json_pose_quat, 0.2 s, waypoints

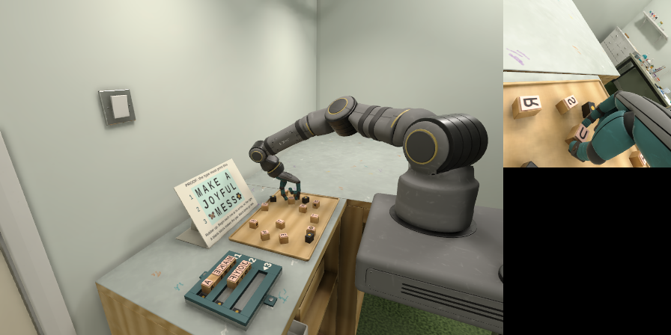R 465 -240 28, 0 0 -100, -89 -46 0, 14, tips 13 21 104, 13 58 105, 5 37 62. Base. Camera 126 595 452, 49 -81 -31, -87 -49 -7
{"arm": {"position": [0.465, -0.240, 0.028], "rotation": [0.000, 0.855, -0.519, 0.001], "gripper": 0.014, "thumb": [0.013, 0.021, 0.104], "index": [0.013, 0.058, 0.105], "middle": [0.005, 0.037, 0.062]}, "base": [0.000, 0.000, 0.000]}

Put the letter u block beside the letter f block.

{"arm": {"position": [0.465, -0.240, 0.022], "gripper": 0.010, "thumb": [0.013, 0.024, 0.104], "index": [0.013, 0.053, 0.105]}}
